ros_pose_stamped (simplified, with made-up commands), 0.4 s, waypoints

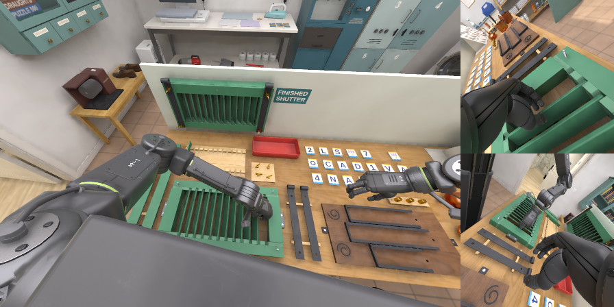R 369 -338 232, 0 0 -100, 4 100 0, 40, tips 13 13 104, 20 66 105, 5 66 105, -8 34 56, -18 33 50. L 292 -63 38, -8 17 -98, -17 97 18, 13, tips 12 -26 104, 19 -51 105, 5 -52 106, -8 -36 48, -18 -35 44. Base. Camera 124 14 689, 56 13 -82, 22 -98 0
right_pose: {position: {x: 0.3691, y: -0.3378, z: 0.2323}, orientation: {x: 0.020, y: 1.000, z: 0.001, w: 0.000}}
right_gripper: {position: 0.0404}
right_thumb: {thumb_x: 0.0127, thumb_y: 0.0128, thumb_z: 0.1041}
right_index: {index_x: 0.0196, index_y: 0.0660, index_z: 0.1050}
right_middle: {middle_x: 0.0053, middle_y: 0.0656, middle_z: 0.1053}
right_ring: {ring_x: -0.0083, ring_y: 0.0337, ring_z: 0.0557}
right_little: {little_x: -0.0175, little_y: 0.0326, little_z: 0.0499}
left_pose: {position: {x: 0.2918, y: -0.0632, z: 0.0380}, orientation: {x: 0.088, y: -0.992, z: -0.086, w: 0.032}}
left_gripper: {position: 0.0131}
left_thumb: {thumb_x: 0.0117, thumb_y: -0.0260, thumb_z: 0.1044}
left_index: {index_x: 0.0195, index_y: -0.0513, index_z: 0.1053}
left_middle: {middle_x: 0.0054, middle_y: -0.0521, middle_z: 0.1058}
left_ring: {ring_x: -0.0081, ring_y: -0.0358, ring_z: 0.0482}
left_little: {little_x: -0.0182, little_y: -0.0345, little_z: 0.0438}
base: {forward: 0.0000, left: 0.0000, turn_left: 0.000}

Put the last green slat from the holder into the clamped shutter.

right_gripper: {position: 0.0405}
right_thumb: {thumb_x: 0.0128, thumb_y: 0.0126, thumb_z: 0.1041}
right_middle: {middle_x: 0.0053, middle_y: 0.0658, middle_z: 0.1058}
right_ring: {ring_x: -0.0083, ring_y: 0.0338, ring_z: 0.0560}
right_little: {little_x: -0.0173, little_y: 0.0326, little_z: 0.0498}
left_pose: {position: {x: 0.3001, y: -0.0744, z: 0.0721}, orientation: {x: 0.088, y: -0.992, z: -0.083, w: 0.031}}
left_gripper: {position: 0.0130}
left_thumb: {thumb_x: 0.0117, thumb_y: -0.0255, thumb_z: 0.1044}
left_index: {index_x: 0.0195, index_y: -0.0511, index_z: 0.1054}
left_middle: {middle_x: 0.0054, middle_y: -0.0528, middle_z: 0.1058}
left_ring: {ring_x: -0.0081, ring_y: -0.0346, ring_z: 0.0542}
left_little: {little_x: -0.0182, little_y: -0.0335, little_z: 0.0488}
base: {forward: -0.0001, left: 0.0000, turn_left: 0.000}
